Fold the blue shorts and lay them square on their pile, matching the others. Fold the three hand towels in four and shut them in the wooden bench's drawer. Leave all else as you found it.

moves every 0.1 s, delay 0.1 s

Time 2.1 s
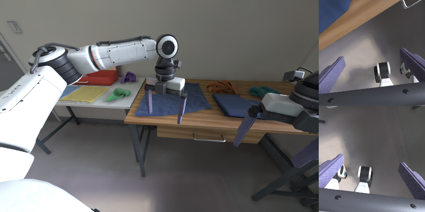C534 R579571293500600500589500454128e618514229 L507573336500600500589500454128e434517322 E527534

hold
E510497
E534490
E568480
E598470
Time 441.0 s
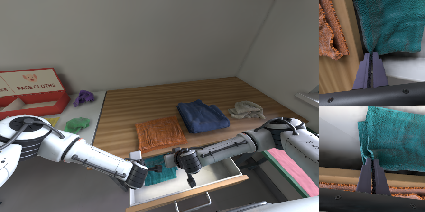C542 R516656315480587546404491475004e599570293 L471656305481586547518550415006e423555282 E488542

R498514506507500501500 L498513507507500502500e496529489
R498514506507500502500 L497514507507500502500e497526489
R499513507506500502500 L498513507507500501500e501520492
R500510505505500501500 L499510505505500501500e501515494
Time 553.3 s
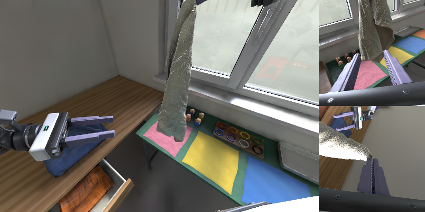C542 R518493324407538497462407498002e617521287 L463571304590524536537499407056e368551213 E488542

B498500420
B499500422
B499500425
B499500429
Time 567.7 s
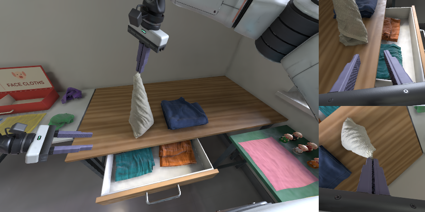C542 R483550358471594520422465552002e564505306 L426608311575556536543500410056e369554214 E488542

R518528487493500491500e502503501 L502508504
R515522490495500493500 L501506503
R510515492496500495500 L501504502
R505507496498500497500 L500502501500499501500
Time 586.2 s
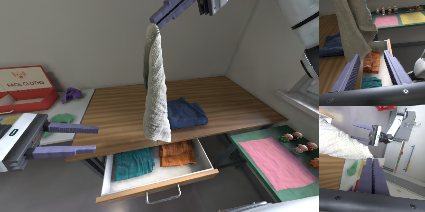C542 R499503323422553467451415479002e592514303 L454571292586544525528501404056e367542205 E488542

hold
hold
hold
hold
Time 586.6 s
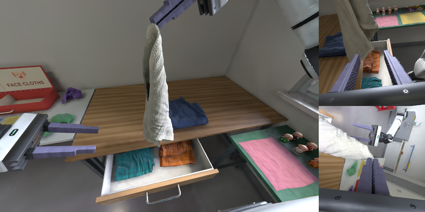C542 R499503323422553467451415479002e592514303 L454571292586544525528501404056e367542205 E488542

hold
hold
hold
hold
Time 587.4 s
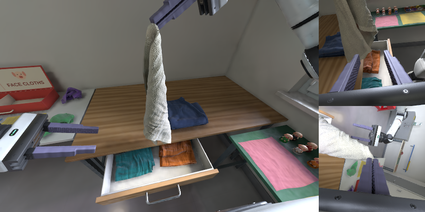C542 R499503323422553467451415479002e592514303 L454571292586544525528501404056e367542205 E488542

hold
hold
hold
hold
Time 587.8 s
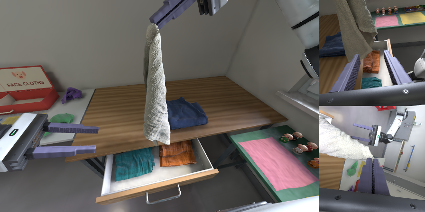C542 R499503323422553467451415479002e592514303 L454571292586544525528501404056e367542205 E488542

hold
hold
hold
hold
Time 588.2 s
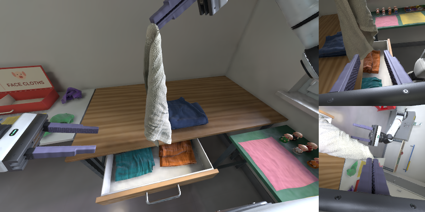C542 R499503323422553467451415479002e592514303 L454571292586544525528501404056e367542205 E488542

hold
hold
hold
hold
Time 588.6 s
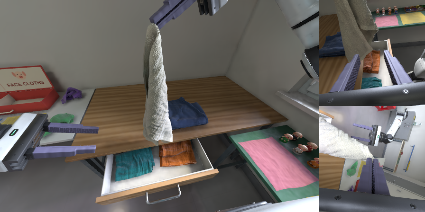C542 R499503323422553467451415479002e592514303 L454571292586544525528501404056e367542205 E488542

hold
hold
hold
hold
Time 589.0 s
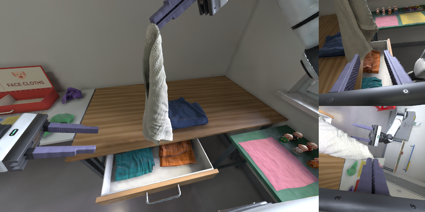C542 R499503323422553467451415479002e592514303 L454571292586544525528501404056e367542205 E488542

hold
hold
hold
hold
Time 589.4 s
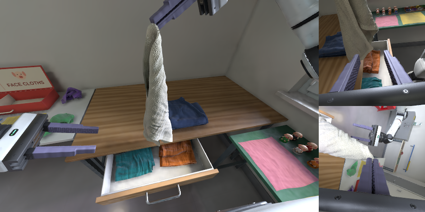C542 R499503323422553467451415479002e592514303 L454571292586544525528501404056e367542205 E488542

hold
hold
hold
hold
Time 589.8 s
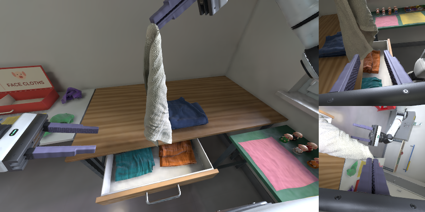C542 R499503323422553467451415479002e592514303 L454571292586544525528501404056e367542205 E488542

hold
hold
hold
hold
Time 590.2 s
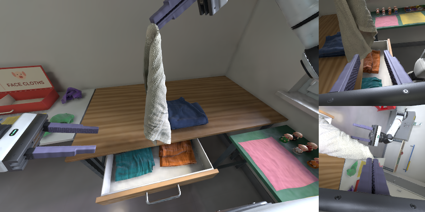C542 R499503323422553467451415479002e592514303 L454571292586544525528501404056e367542205 E488542

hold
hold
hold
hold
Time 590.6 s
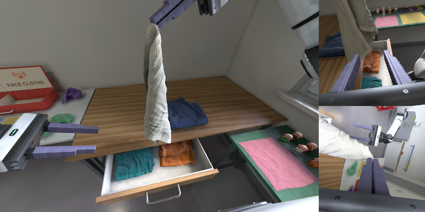C542 R499503323422553467451415479002e592514303 L454571292586544525528501404056e367542205 E488542

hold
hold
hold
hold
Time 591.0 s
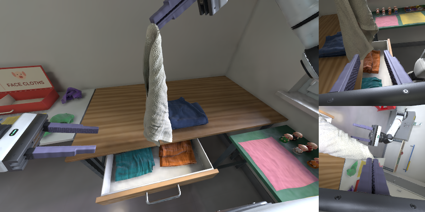C542 R499503323422553467451415479002e592514303 L454571292586544525528501404056e367542205 E488542

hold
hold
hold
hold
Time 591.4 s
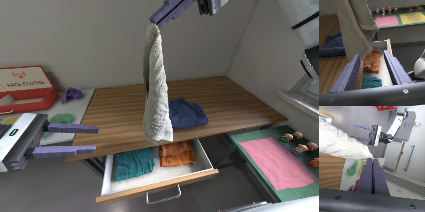C542 R499503323422553467451415479002e592514303 L454571292586544525528501404056e367542205 E488542

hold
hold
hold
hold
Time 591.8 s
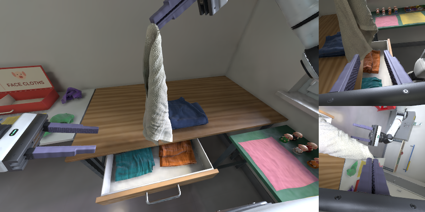C542 R499503323422553467451415479002e592514303 L454571292586544525528501404056e367542205 E488542

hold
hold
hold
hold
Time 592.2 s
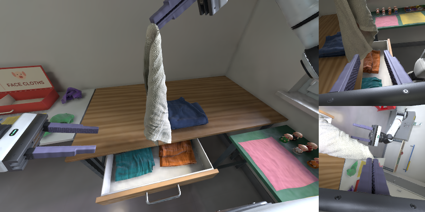C542 R499503323422553467451415479002e592514303 L454571292586544525528501404056e367542205 E488542

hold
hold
R499500501500503500500 L499503502500498500500
R498500504500506500500 L498506504500497499500
R496499506501510500500 L498509506500496499500
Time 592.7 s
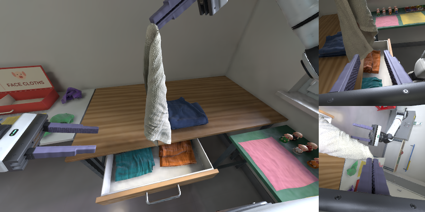C542 R499503324421553469450415481002e593514302 L454572292586544527530501405056e367542205 E488542

R495500508501512500500 L497512508500495500500
R495500508500513500500 L496513508500494500500
R495500509500514500500 L495513508500494499500
R495500509500514500500e512495492 L495513508500494499500
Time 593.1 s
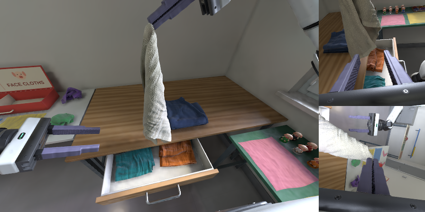C542 R496503327417554484447416490002e598514300 L453577296584543533537500407056e367542204 E488542

R495499508500513500500 L495513509500494500500
R496499508500513500500 L495513509500494500500
R496500509500514500500 L496512509500494500500
R496500509500514500500 L496512508500494500500
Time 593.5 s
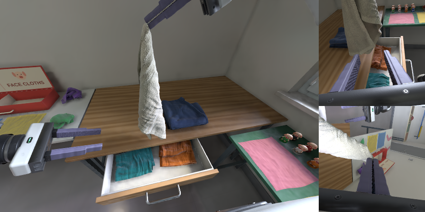C542 R494503331416554501446416501002e602512297 L451583299581542541545500411056e367543203 E488542

R496500508500513500500 L496512508500494499500
R496499508500513500500 L497512508500494499500
R496500509500514500500 L498512509501494500500
R496500509500514500500e502488493 L498511509501494500500
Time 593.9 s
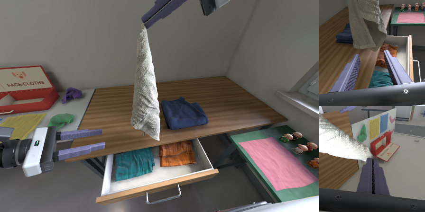C542 R493503335418554518447416511002e604509295 L449588303578541548553500415056e367545204 E488542

R496500508500514499500 L499510509500495499500
R496499508500514499500 L500510509500495499500
R496500509499513500500 L500510510500494500500
R496500509499513500500 L500509510500494500500
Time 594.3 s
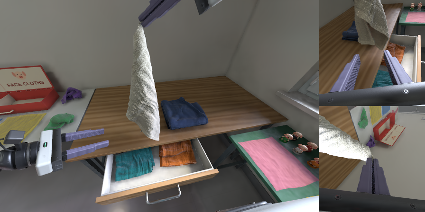C542 R491503339424555535450416522002e603504292 L449592307574540554559500420056e368548205 E488542

R496500508500514500500 L501508511500494500500
R495500508500514500500 L500508512501494500500
R495500508499513499500 L501507512501494500500
R496499508499513499500 L501508512500494500500
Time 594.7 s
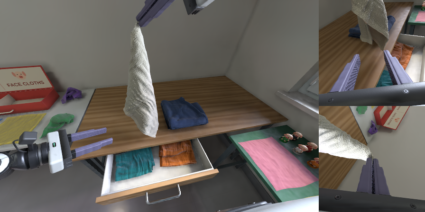C541 R489503342433555549456416532002e599498292 L449596312569539561566500425056e368551208 E488542

R496500509500514500500e487483496 L501507512500494499500e500501510
R496500508500514500500 L500507512500494500500e500499511
R495499507499514500500 L500506512501494500500
R495500508499513500500 L501507512500494500500
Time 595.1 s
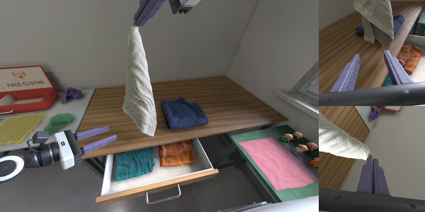C542 R487503346444556562462417541002e592491291 L450599318563539567573500431056e368552212 E488542

R496500508500513500500 L501506512500494500500
R496500507500513499500 L502505512500495500500
R496500507500514499500 L501507512500494499500e506520504
R495500507500514500500 L500507513501494499500
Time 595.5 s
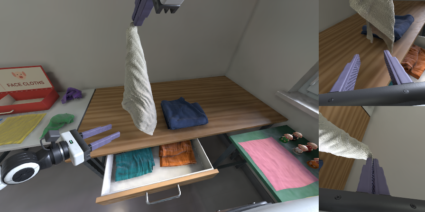C542 R485504349458557571471418549002e583485290 L451602323558538572578500437056e370558215 E488542

R496500507500513500500 L500506513501494500500
R497500505500510500500 L500505511500495500500
R498499503500508500500 L499504507500496500500
L499502504
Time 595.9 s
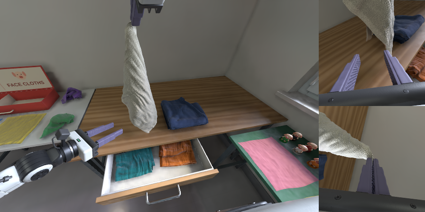C542 R483504352471557577479418553002e575482289 L451604328553538576582499443056e373566216 E488542

hold
hold
hold
R500500500499500500500
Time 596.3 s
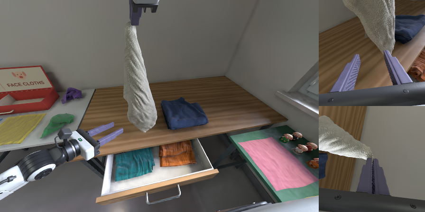C542 R483503352473557578481418553002e574481289 L451605328552537577583499444056e373567216 E488542

hold
hold
hold
R500500500
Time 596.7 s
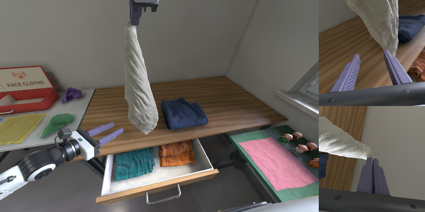C542 R483503352473558577480418554002e574481289 L451605328552537577583500444056e373567216 E488542

hold
hold
hold
hold
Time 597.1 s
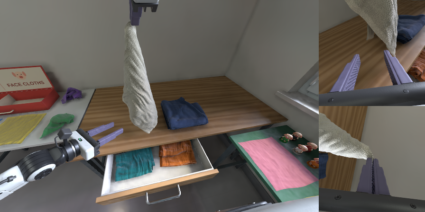C542 R483503352473558577480418554002e574482289 L451605328552537577583500444056e373567216 E488542

hold
hold
hold
hold
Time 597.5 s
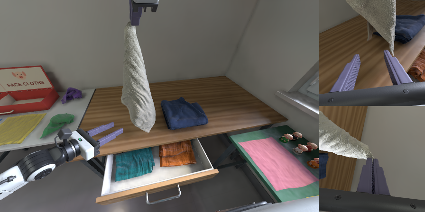C542 R483503352473558577480418554002e574482289 L451605328552537577583500444056e373567216 E488542

hold
hold
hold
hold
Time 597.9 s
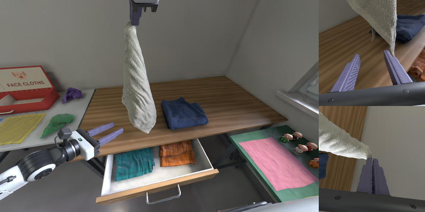C542 R483503352473558577480418554002e574482289 L451605328552537577583500444056e373567216 E488542

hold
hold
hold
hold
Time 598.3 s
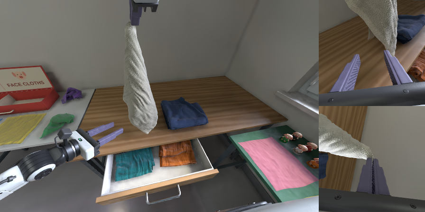C542 R483503352473558577480418554002e574482289 L451605328552537577583500444056e373567216 E488542

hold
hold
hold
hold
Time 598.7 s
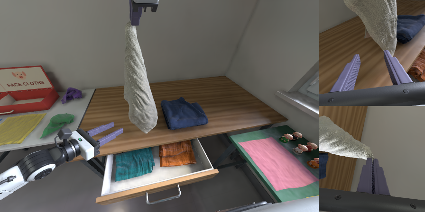C542 R483503352473558577480418554002e574482289 L451605328552537577583500444056e373567216 E488542

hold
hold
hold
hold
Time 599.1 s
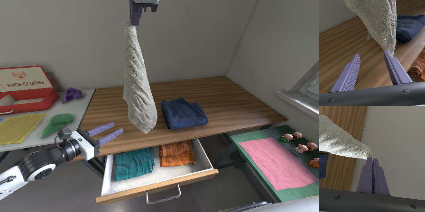C542 R483503352473558577480418554002e574482289 L451605328552537577583500444056e373567216 E488542

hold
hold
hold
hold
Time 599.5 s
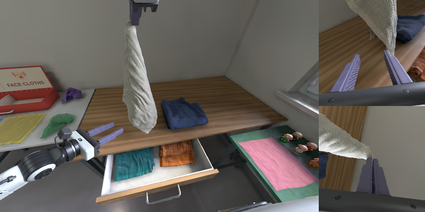C542 R483503352473558577480418554002e574482289 L451605328552537577583500444056e373567216 E488542

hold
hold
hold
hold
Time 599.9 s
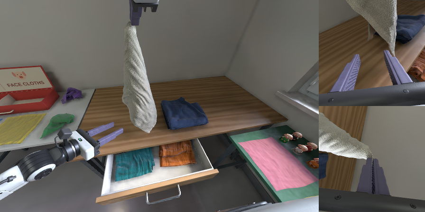C542 R483503352473558577480418554002e574482289 L451605328552537577583500444056e373567216 E488542

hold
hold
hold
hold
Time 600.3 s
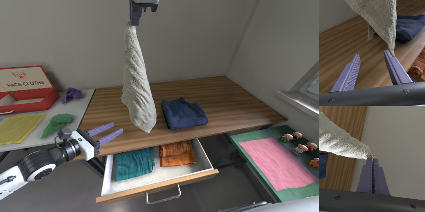C542 R483503352473558577480418554002e574482289 L451605328552537577583500444056e373567216 E488542

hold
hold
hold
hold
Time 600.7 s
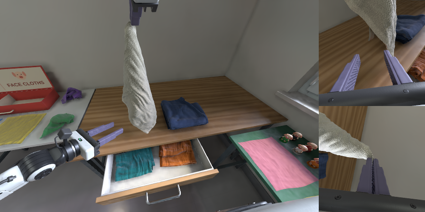C542 R483503352473558577480418554002e574482289 L451605328552537577583500444056e373567216 E488542

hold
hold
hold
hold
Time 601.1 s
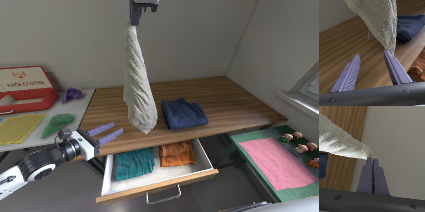C542 R483503352473558577480418554002e574482289 L451605328552537577583500444056e373567216 E488542

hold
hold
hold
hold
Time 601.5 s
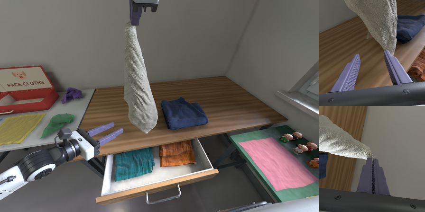C542 R483503352473558577480418554002e574482289 L451605328552537577583500444056e373567216 E488542

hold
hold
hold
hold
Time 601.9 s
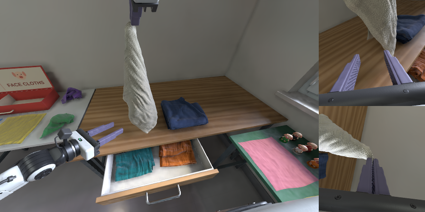C542 R483503352473558577480418554002e574482289 L451605328552537577583500444056e373567216 E488542

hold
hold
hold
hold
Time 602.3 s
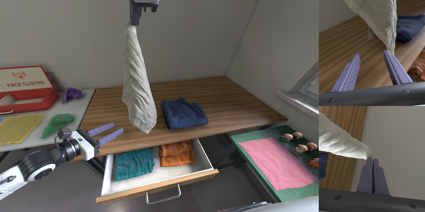C542 R483503352473558577480418554002e574482289 L451605328552537577583500444056e373567216 E488542

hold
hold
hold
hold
L502501505
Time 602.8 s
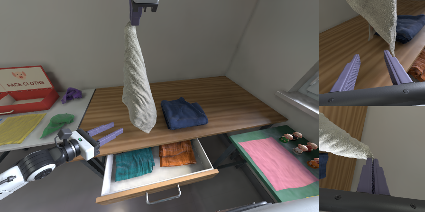C542 R483503352473558577480418554002e574482289 L451605328552537577583500444056e373567216 E488542

L504503510500501500497
L507505516500502500500
L508506519500502500500
L508506521500502500500
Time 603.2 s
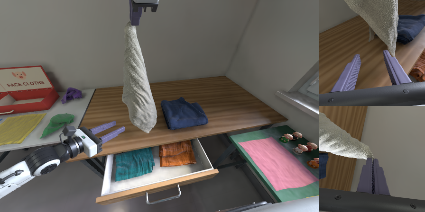C542 R483503352473558577480418554002e574482289 L453606334553537576582500443053e375569223 E488542

L507506520500502500500
L506505516
L504503511500501501500
L502502505500501501497
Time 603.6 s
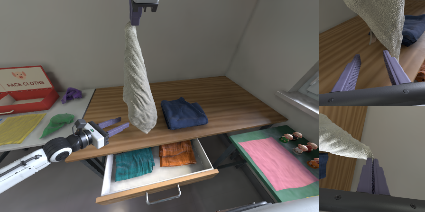C542 R483503352473558577480418554002e574481289 L456609341555537575581500441053e377569231 E488542

hold
hold
hold
hold
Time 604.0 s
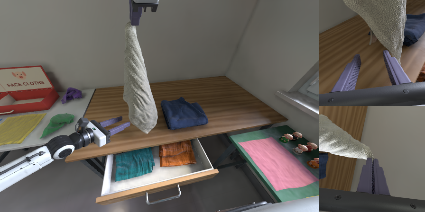C542 R483503352473558577480418554002e574482289 L456609342555538574580500440050e377568231 E488542

hold
hold
hold
hold
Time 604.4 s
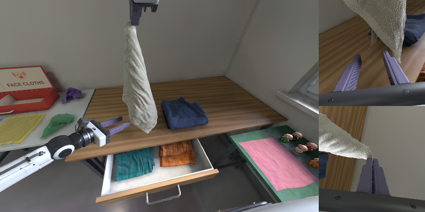C542 R483503352473558577480418554002e574482289 L456609342555538574580500440050e377568231 E488542

hold
hold
hold
hold
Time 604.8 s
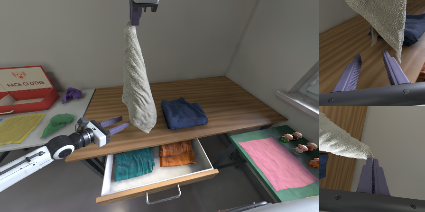C542 R483503352473558577480418554002e574482289 L456609342555538574580500440050e377568231 E488542

hold
L503499504500501500500
L507499508500502500497
L512498512500503499500
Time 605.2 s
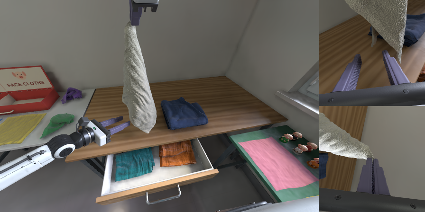C541 R483503352473558577480418554002e574482289 L458609344556538574579500439050e378568234 E488542

L514499515500504499500
L515498516500504500500
L515499516500504500497
L514500516
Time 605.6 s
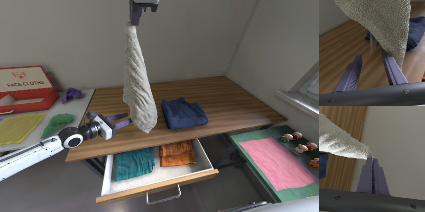C542 R483503352473557577480418554002e574481289 L464608350561537570575499434044e380561245 E488542

L513501517500501501500e510492522
L514505516e512496521
L512506516e513500518
L509506512e510502512
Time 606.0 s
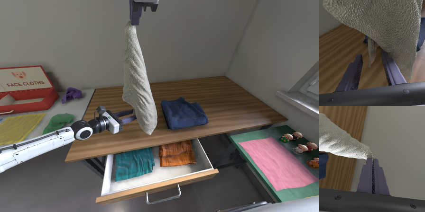C542 R483503352473558577480418554002e574481289 L470610358562537569575500434044e385560254 E488542

L506504508e507501509
L503502504e504500505
Le501500501
Le500501500
